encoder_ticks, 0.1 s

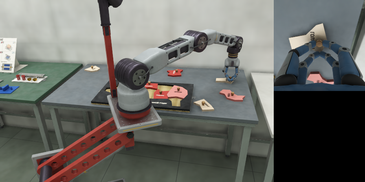R joints -21 76 33 0 71 53, 1005 287 34, 1 1 -100, 85 -53 0, 14, tips 18 -15 147, 18 15 146, -18 7 147, -18 -6 147. Torso joints 443. Base. Camera 50 -1024 739, 20 87 -45, 97 -25 -6
1807,2911,2421,2050,2854,2649,14,18,-15,147,18,15,146,-18,7,147,-18,-6,147,443,0,0,2048

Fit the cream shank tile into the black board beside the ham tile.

1807,2911,2421,2050,2854,2649,0,18,8,136,18,-16,129,-18,-22,127,-18,26,126,443,0,0,2048
